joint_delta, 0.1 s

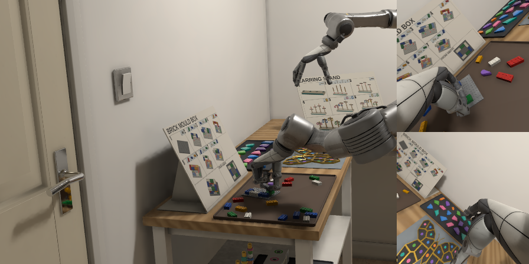R joints 35 103 -27 112 -93 58 -149, 525 -422 297, 0 0 -100, 100 0 0, 104, tips 9 -10 133, 25 112 135, 7 113 135, -11 113 131. L joints 54 43 -75 105 30 -58 62, 654 78 21, 0 0 -100, -92 40 -1, 0, tips 19 -45 121, 21 -56 122, 7 -47 74, -11 -44 66. Torso joints 722. Camera 469 1637 528, 24 -95 -19, -97 -23 -6

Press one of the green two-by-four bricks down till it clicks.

R504493500496496507499500 L489492495481491512497500t501495499i500504499m500499498r500499498
